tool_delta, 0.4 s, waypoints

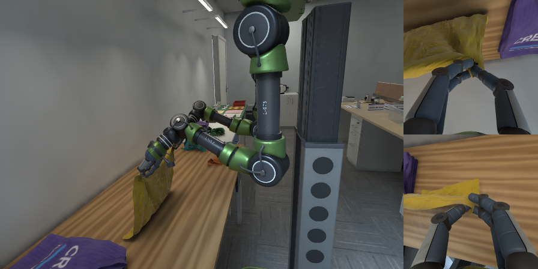R -165 365 1120, -59 80 -6, 11 16 98, 0, tips 0 -4 145, 12 4 147, -12 2 146. L -245 364 801, -55 81 21, -50 -12 -86, 0, tips 0 7 144, 12 -4 147, -12 -5 144. Base. Camera 1411, -2 27 96, 100 6 0

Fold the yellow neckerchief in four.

R436501508498494500500t500523486i500480490m500482491 L562482508503507500500t500480489i500518491m500512494 B500500500
